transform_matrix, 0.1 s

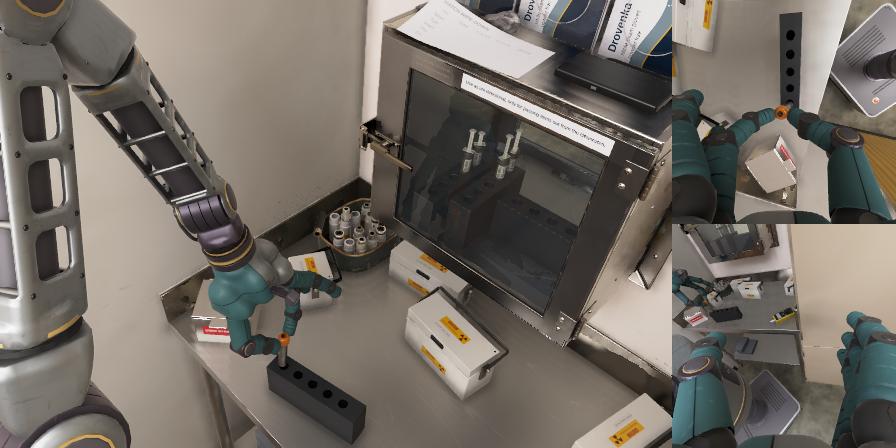R 335 -284 379, 59 71 -40, 70 -69 -18, 202, tips 0 -119 232, 37 116 235, 0 116 235, -37 116 235. L 288 527 182, 27 -5 -96, -69 -71 -15, 17, tips 0 20 229, 37 -139 224, 0 -26 234, -37 -125 231. Camera 291 -156 1106, 11 72 -68, 99 -14 1
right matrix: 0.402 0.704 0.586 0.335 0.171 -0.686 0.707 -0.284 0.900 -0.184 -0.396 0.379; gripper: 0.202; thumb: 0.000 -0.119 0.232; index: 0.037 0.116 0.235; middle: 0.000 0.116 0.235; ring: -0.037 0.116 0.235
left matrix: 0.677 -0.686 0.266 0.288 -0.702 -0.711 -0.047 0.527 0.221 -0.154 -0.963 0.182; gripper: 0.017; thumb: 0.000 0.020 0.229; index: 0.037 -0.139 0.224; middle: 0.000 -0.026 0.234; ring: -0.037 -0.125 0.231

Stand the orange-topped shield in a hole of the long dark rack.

right matrix: 0.401 0.704 0.587 0.335 0.170 -0.687 0.707 -0.284 0.900 -0.184 -0.395 0.379
left matrix: 0.575 -0.762 0.299 0.285 -0.785 -0.617 -0.062 0.528 0.232 -0.199 -0.952 0.181; gripper: 0.003; thumb: 0.000 0.008 0.224; index: 0.037 -0.140 0.224; middle: 0.000 -0.008 0.228
